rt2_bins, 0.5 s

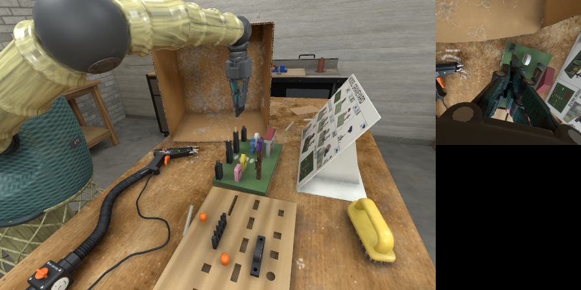R 807 70 217, 0 0 -100, 89 -46 0, 7. Base. Camera 706 -678 479, 0 86 -51, 100 -5 -8

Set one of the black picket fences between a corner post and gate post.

0 128 128 87 128 128 128 254 128 128 128
